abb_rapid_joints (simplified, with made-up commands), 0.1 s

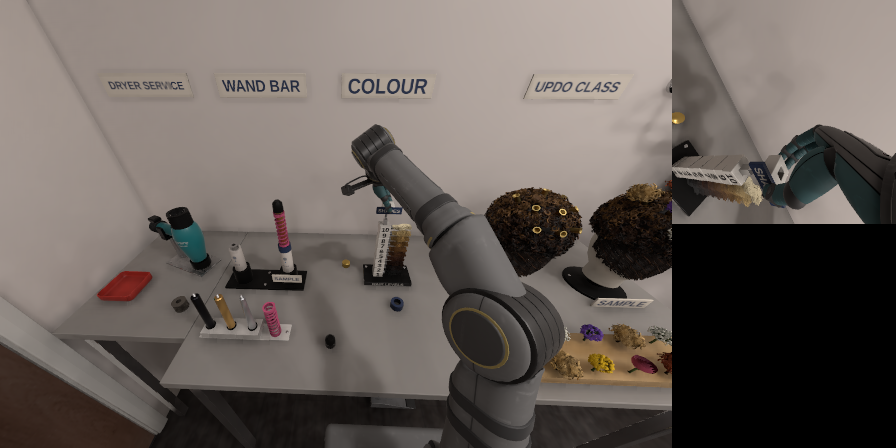R joints 19 19 49 63 -49 78 17, 543 44 279, 0 -41 -91, 100 0 0, 29, tips 12 17 104, 17 59 105, 3 60 105. Torso joints 347. Base. Camera 28 162 577, 82 3 -58, 3 -100 0
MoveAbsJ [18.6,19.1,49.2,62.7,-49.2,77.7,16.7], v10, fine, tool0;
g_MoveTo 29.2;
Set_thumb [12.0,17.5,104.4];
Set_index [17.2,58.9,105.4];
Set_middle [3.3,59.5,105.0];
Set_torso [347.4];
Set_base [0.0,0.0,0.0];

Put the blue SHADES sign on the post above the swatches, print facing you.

MoveAbsJ [18.7,19.0,49.3,63.4,-49.1,77.3,17.1], v30, fine, tool0;
g_MoveTo 14.2;
Set_thumb [13.0,32.5,101.4];
Set_index [16.9,48.3,102.7];
Set_middle [3.4,54.2,103.2];
Set_base [0.0,0.1,0.0];
